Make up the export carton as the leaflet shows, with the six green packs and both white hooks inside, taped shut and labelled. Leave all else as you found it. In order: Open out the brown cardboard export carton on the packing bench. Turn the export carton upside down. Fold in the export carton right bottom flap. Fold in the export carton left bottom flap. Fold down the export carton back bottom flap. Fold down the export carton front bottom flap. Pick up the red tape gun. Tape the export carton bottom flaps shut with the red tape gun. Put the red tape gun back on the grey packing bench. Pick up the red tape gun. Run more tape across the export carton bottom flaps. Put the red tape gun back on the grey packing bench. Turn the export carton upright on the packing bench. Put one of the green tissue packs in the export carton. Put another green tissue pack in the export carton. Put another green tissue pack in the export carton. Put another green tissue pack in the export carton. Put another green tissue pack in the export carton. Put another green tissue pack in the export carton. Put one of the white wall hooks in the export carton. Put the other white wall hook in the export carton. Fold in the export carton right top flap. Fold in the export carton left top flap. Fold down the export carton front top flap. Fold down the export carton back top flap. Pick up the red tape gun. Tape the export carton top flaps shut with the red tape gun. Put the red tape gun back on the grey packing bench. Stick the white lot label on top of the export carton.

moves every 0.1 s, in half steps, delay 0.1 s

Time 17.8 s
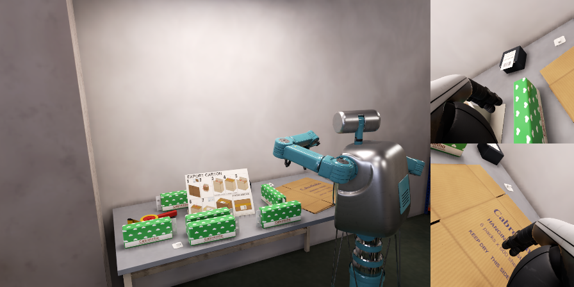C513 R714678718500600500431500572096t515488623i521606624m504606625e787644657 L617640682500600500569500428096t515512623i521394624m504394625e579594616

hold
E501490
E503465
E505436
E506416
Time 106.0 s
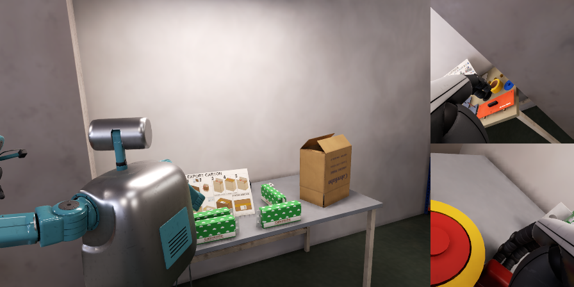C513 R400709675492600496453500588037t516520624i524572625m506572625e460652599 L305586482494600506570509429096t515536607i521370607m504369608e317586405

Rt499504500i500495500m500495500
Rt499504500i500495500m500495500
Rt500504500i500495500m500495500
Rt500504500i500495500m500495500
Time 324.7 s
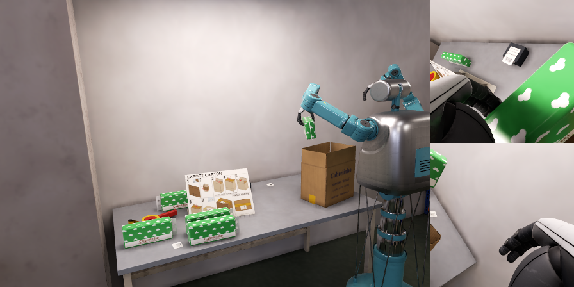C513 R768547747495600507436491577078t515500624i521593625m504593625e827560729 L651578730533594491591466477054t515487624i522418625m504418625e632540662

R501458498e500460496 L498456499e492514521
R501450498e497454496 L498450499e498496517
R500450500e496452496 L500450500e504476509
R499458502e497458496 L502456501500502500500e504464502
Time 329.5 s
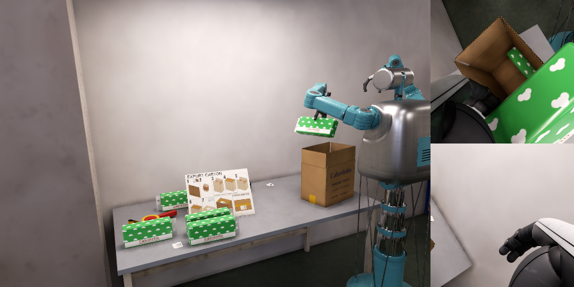C513 R768532747495600507436491577078t515500624i521593625m504593625e827545727 L665578723446576463436435459054t515487624i522418625m504418625e638537674

L507506504496536494500
L507506504496536496500
L508508502496536496500
L510508503496536494500
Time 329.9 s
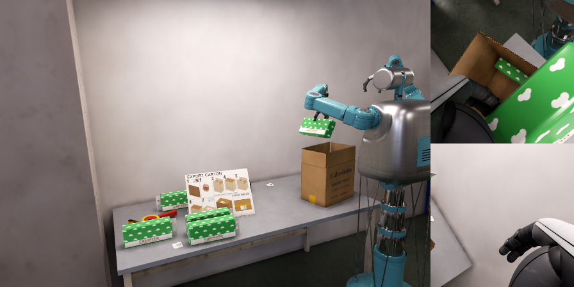C513 R768532747495600507436491577078t515500624i521593625m504593625e827545727 L667579724441577476425437481054t515487624i522418625m504418625e639539675

L512508504497536492500
L512508504497536492500
L513508504496534494500
L513506504496534494500e508502506
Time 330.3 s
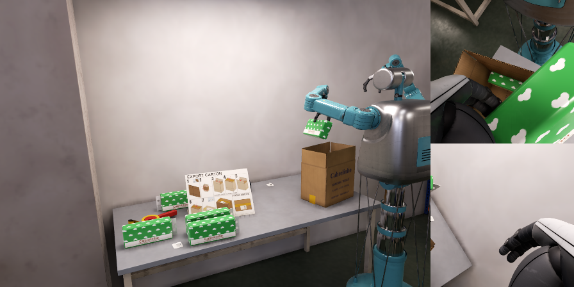C513 R768532747495600507436491577078t515500624i521593625m504593625e827545727 L669581725441580491419441503054t515487624i522418625m504418625e640542677

L512508504497536492500e504502504
L511508505499536493500
L511508505499536493500
L512508504497536492500
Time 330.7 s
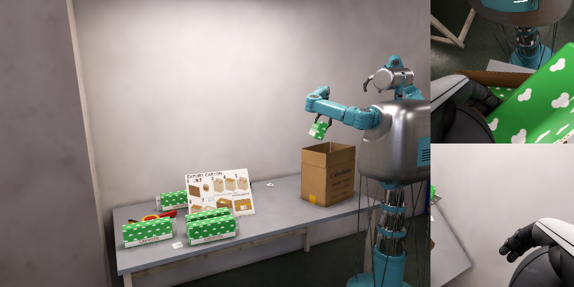C513 R768532747495600507436491577078t515500624i521593625m504593625e827545727 L672584727445583505420446526054t515487624i522418625m504418625e641543678

L513508504497536492500
L516508504499536493500
L516506504500536491500
L516506504500534491500e504504504
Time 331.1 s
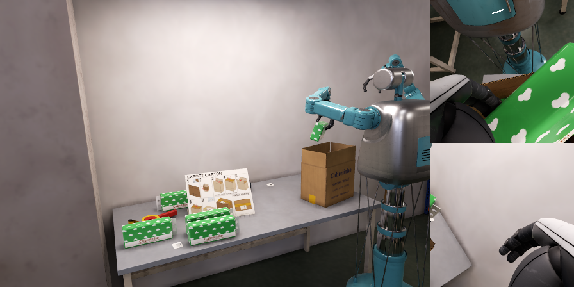C513 R768532747495600507436491577078t515500624i521593625m504593625e827545727 L675586729453587518427451547054t515487624i522418625m504418625e641546679

L516508504500534491500e504496502
L518508504500536491500e504490500
L518508504500536491500e505496503
L516506504500534491500e504506504
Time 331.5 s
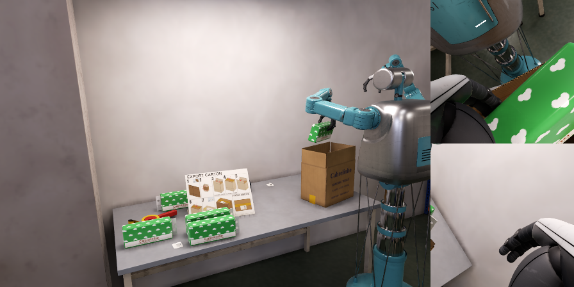C513 R768532747495600507436491577078t515500624i521593625m504593625e827545727 L679588730466590529439456566054t515487624i522418625m504418625e642546680

L513506504500530491500e503510504
L510506503499522493500e503508504
L508504502500516496500e504502504
hold
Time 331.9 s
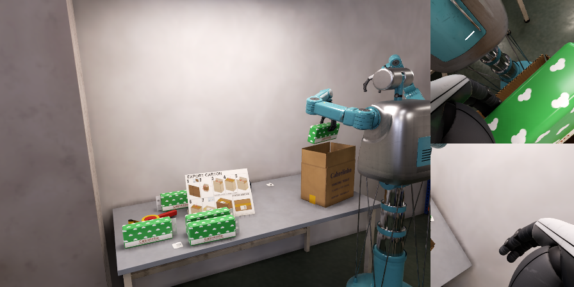C513 R768532747495600507436491577078t515500624i521593625m504593625e827545727 L682589731478591534451459577054t516487624i522418625m504418625e643547681

hold
hold
hold
L500514500
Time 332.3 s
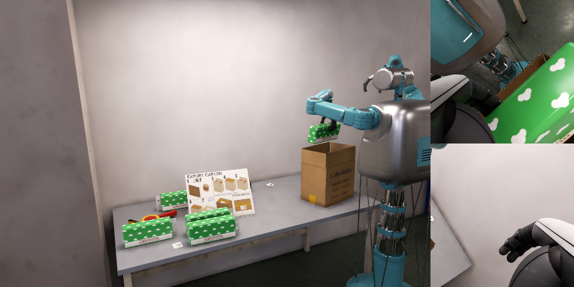C513 R768532747495600507436491577078t515500624i521593625m504593625e827545727 L683590731479591535452459578054t515487624i522418625m504418625e643547681

L499532502502500501500
L498560504505500503500
L498584504505500503500
L498598504504500504500
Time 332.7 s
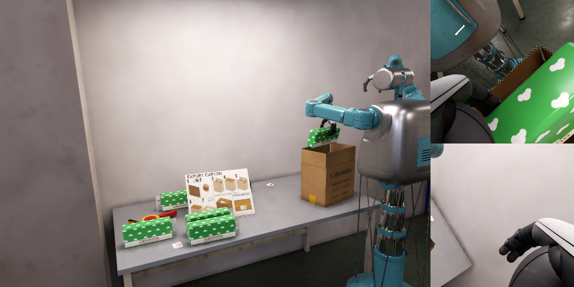C513 R768532747495600507436491577078t515500624i521593625m504593625e827545727 L682599732478590537453457577054t515487624i522418625m504418625e642551681

L498602504506500505500e494544499
L498604504505500503500e495544497
L496606503504500500500e498548499
L496606503
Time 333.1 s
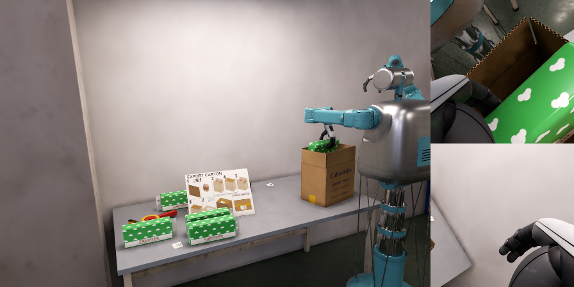C513 R768532747495600507436491577078t515500624i521593625m504593625e827545727 L682622733475588540454453575054t515487624i522418625m504418625e641561681

L498604504502500501500
L501604503504500502500
L499604502
L499604502502500501500e520550501
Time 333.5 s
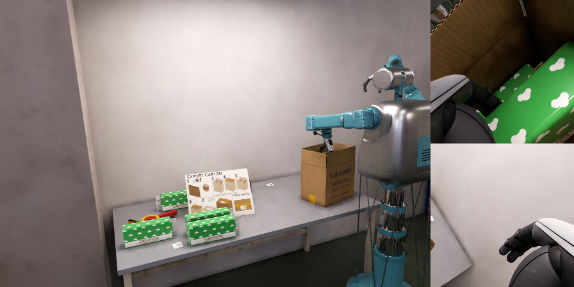C513 R768532747495600507436491577078t515500624i521593625m504593625e827545727 L681645734474587541454451574054t515487624i522418625m504418625e643573681

L498602504502500501500e526548502
L498596504e527548500
L498588504502500501500
L497580505
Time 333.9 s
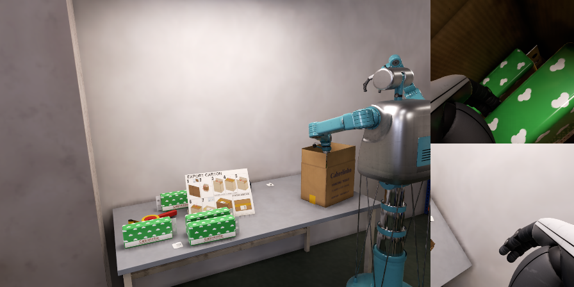C513 R768532747495600507436491577078t515500624i521593625m504593625e827545727 L680667735474587542454451574054t515487624i522418625m504418625e648585681

L496570507
L497562505
L497552505
L497540505
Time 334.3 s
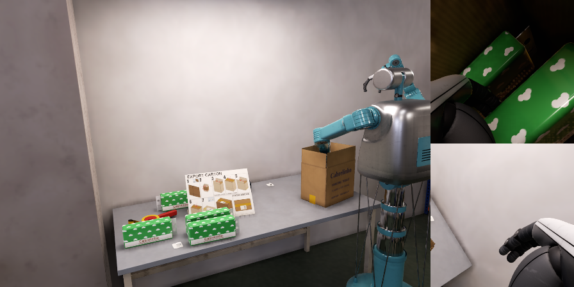C513 R768532747495600507436491577078t515500624i521593625m504593625e827545727 L680682736474587542454450574054t515487624i522418625m504418625e656594681

L497532505
L497522505
L497514505
hold
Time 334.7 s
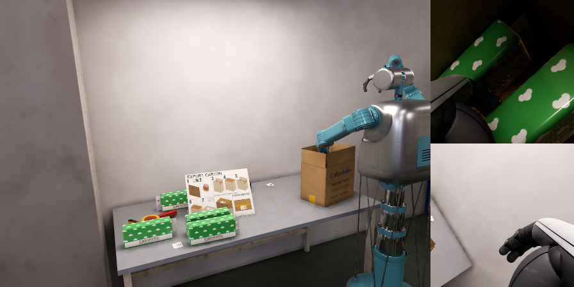C513 R768532747495600507436491577078t515500624i521593625m504593625e827545727 L679689737474587542454450574054t515487624i522418625m504418625e661598681

L500502500502500501500
hold
hold
L499500502500500500500t501479497i499514499m500508499
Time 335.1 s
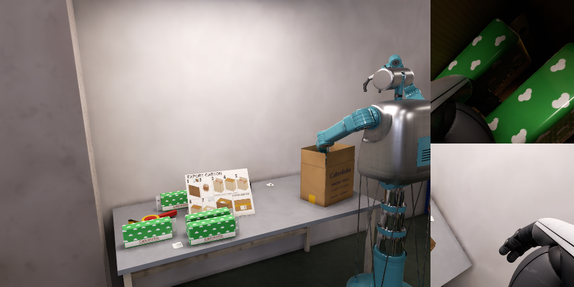C513 R768532747495600507436491577078t515500624i521593625m504593625e827545727 L679689737474587543455450574054t515487624i522418625m504418625e662599681

Lt500493500i500505500m500503500
Lt500501500i500499500m500499500
Lt500501500m500499500
Lt500501500i500499500m500499500
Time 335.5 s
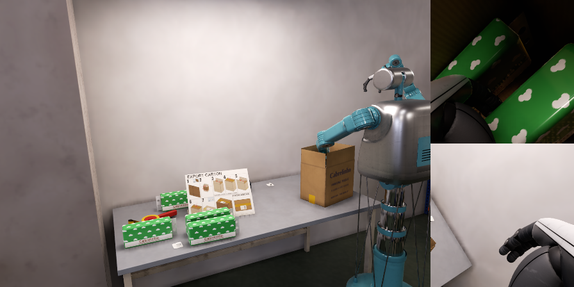C513 R768532747495600507436491577078t515500624i521593625m504593625e827545727 L679689737474587542454450574057t515489625i522416625m504416625e662599681

Lt500502500i500498500m500498500
Lt500506500i500495500m500495500
Lt500506500
Lt500503500i499499500m500498500
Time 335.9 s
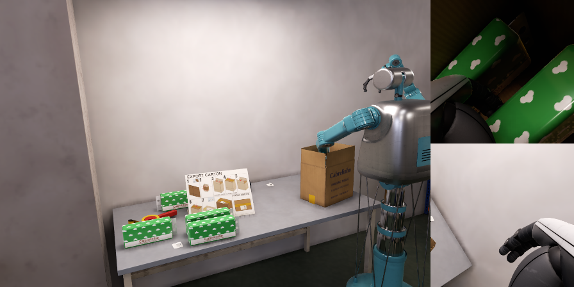C513 R768532747495600507436491577078t515500624i521593625m504593625e827545727 L679689737474587543455450574065t515493625i522413625m504412626e662599681

Lm500501500
Lt500499500
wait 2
L501490498
L501478498
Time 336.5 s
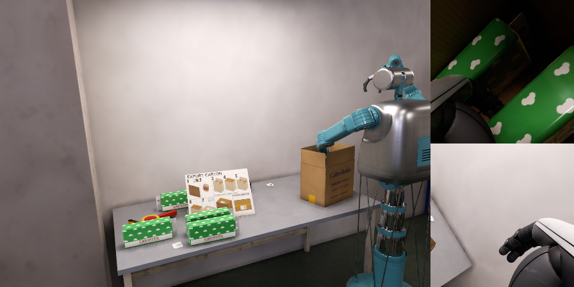C513 R768532747495600507436491577078t515500624i521593625m504593625e827545727 L679689737474587543455450574067t515494625i521413625m504412626e662599681

L501462498
L501446498e466464505
L502430496
L503418495498500499500
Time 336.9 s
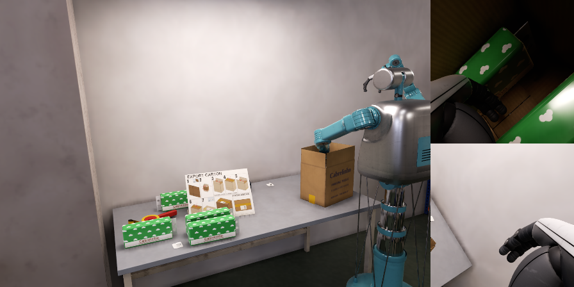C513 R768532747495600507436491577078t515500624i521593625m504593625e827545727 L679681737474586543455450574067t515494625i521413625m504412626e656594681

L504408493
L504400493496500498500
L504398491e468442502
L506396492
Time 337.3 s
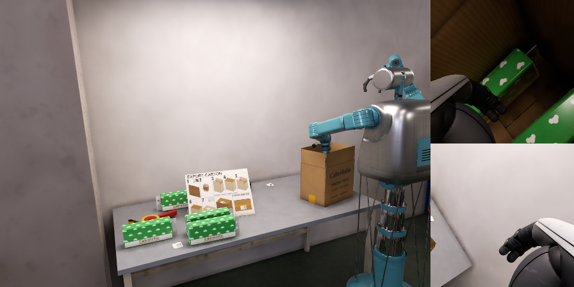C513 R768532747495600507436491577078t515500624i521593625m504593625e827545727 L680662735474587542454451574067t515494625i521413625m504412626e647584681

L504396493496500498500
L504398493
L504398491496500498500
L506396492495500497500e493446501
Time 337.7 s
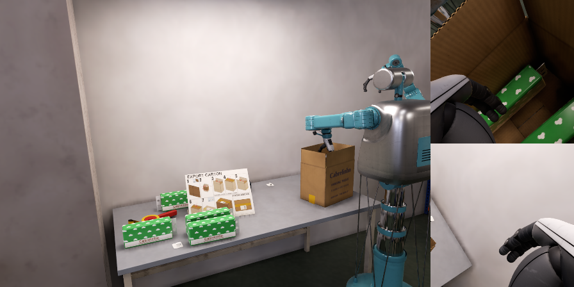C513 R768532747495600507436491577078t515500624i521593625m504593625e827545727 L681639734475588541454452575067t515494625i521413625m504412626e642572681

L505396494493498496500e496444500
L502400492493500496500e499450502
L494410486495500497500e490460493
L481422475495500497500e479464483
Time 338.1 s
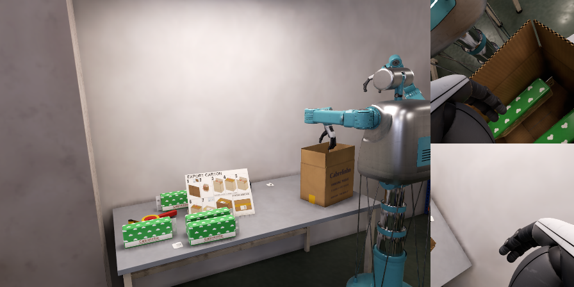C513 R768532747495600507436491577078t515500624i521593625m504593625e827545727 L682617732478590537453456576067t515494625i521413625m504412626e640561681

L465438458e462468468
L449450445
L439456438
L437456435
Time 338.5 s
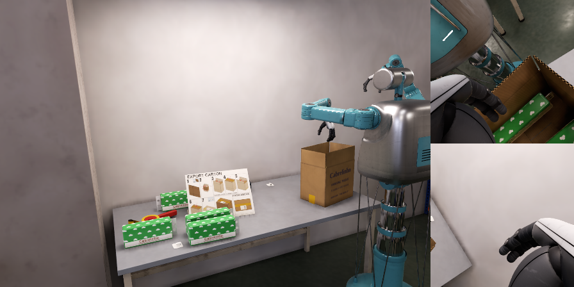C513 R768532747495600507436491577078t515500624i521593625m504593625e827545727 L676603723479591536452458577067t515494625i521413625m504412626e633554674

L435454434497500501500
L435454434
L437456437
L444460443e466482434
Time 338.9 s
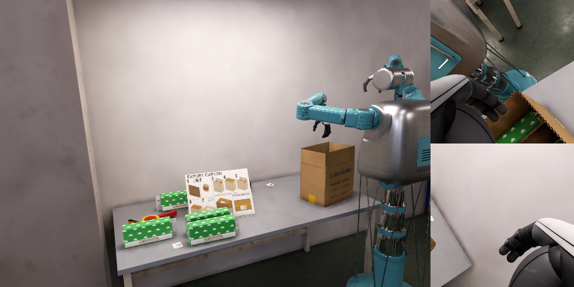C513 R768532747494600507436491577078t515500624i521593625m504593625e827545727 L662593709479591535452459578067t515494625i521413625m504412626e621551659

L459470457e478484451
L473482473e487496471
L487492489
hold
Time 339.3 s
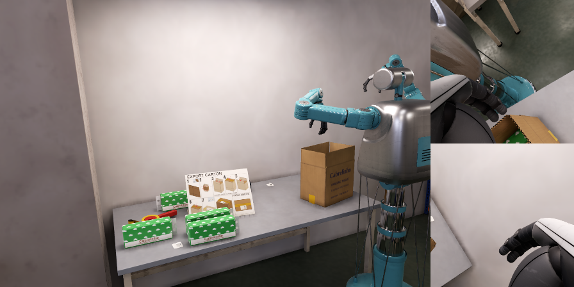C513 R768532746495600507436491577078t515500624i521593625m504593625e827545727 L653586699479591535452459578067t515494625i521413625m504412626e616549648

L500500500
hold
hold
B500503500
B500507500
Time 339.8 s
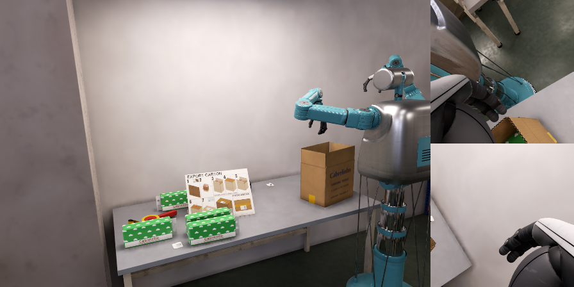C513 R768532747495600507436491577078t515500624i521593625m504593625e827545727 L652586698479591535452459578067t515494625i521413625m504412626e616549648

B500512500
B500517500
B500522500
B500526500
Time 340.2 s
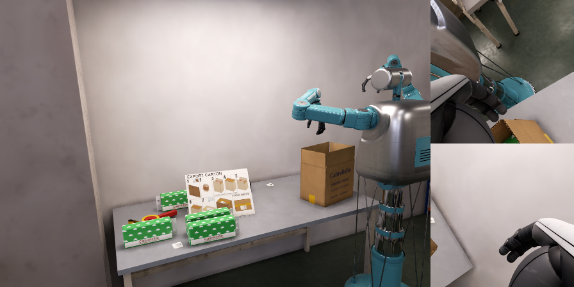C513 R763532745494600507436491577078t515500624i521593625m504593625e823545726 L648586697478591535452459578067t515494625i521413625m504412626e611549646

B500531500
B500536500
B500540500
B500543500
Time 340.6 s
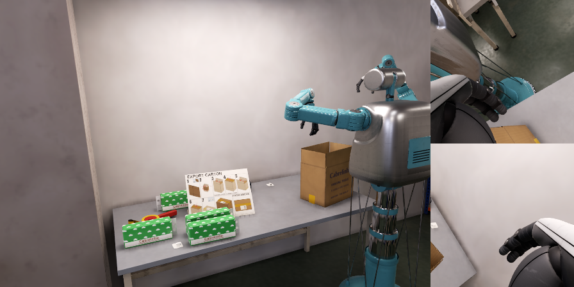C513 R751532740494600507436491577078t515500624i521593625m504593625e810545721 L635586692478591535452459578067t515494625i521413625m504412626e598549642

B500547500
B500551500
B500554500
B500557500
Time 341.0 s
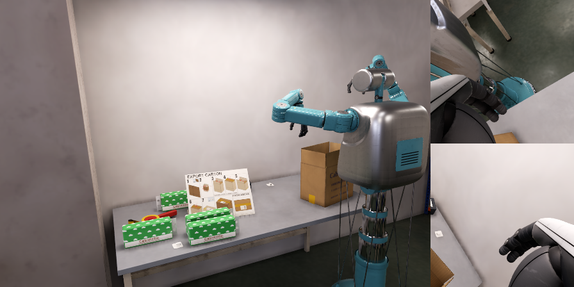C513 R731532733494600507436491577078t515500624i521593625m504593625e790545714 L615586685478591535452459578067t515494625i521413625m504412626e579549635

B500561500
B500563500
B500565500
B500568500
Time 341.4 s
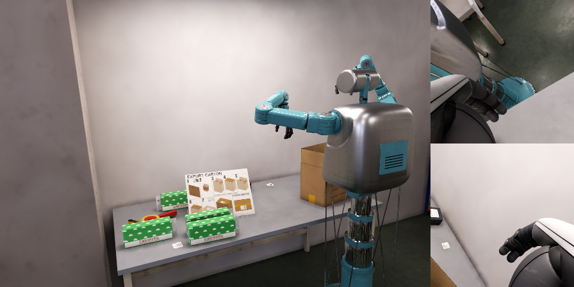C513 R705532724494600507436491577078t515500624i521593625m504593625e765545705 L590586676479591535452459578067t515494625i521413625m504412626e553549626

B500570500
B500570500
B501571500
B501572500
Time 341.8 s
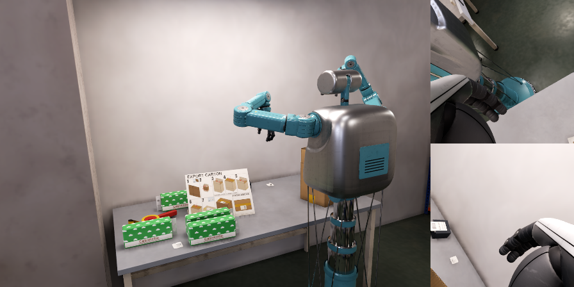C513 R676532714495600507436491577078t515500624i521593625m504593625e736545695 L560586666479591535452459578067t515494625i521413625m504412626e524549615

B500573500
B500573500
B500573500
B500572500
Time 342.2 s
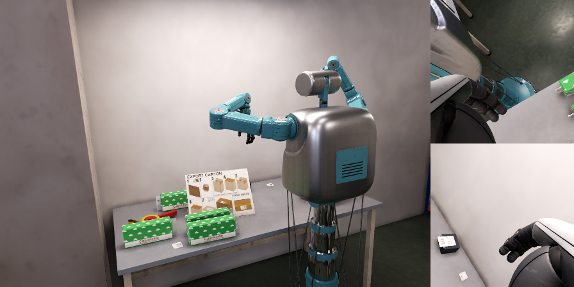C513 R645532703495600507436491577078t515500624i521593625m504593625e705545684 L530586655479591535452459578067t515494625i521413625m504412626e493549604

B500571500
B500570500
B500568500
B500566500
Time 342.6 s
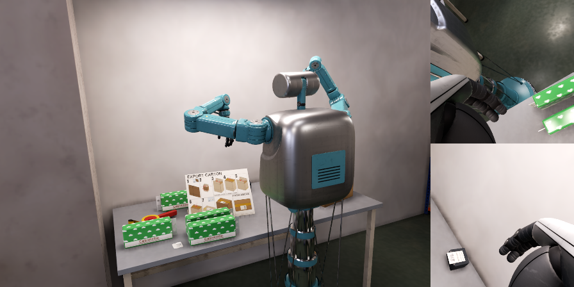C513 R615532692495600507436491577078t515500624i521593625m504593625e675545673 L500586644479591535452459578067t515494625i521413625m504412626e463549594

B500565500
B500562500
B500559500
B500556500
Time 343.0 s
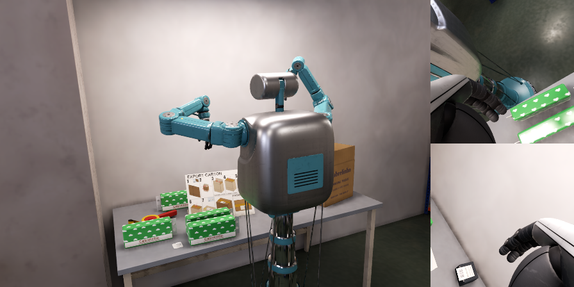C513 R588532683495600507436491577078t515500624i521593625m504593625e647545664 L472586634479591535452459578067t515494625i521413625m504412626e436549584

B500553500
B500549500
B500546500
B500542500
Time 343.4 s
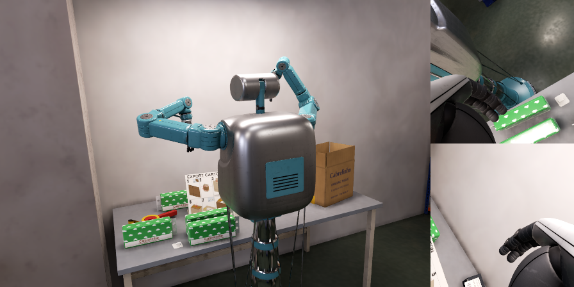C513 R565532675495600507436491577078t515500624i521593625m504593625e625545656 L450586626479591535452459578067t515494625i521413625m504412626e413549576

B500537500
B500533500
B500529500
B500524500
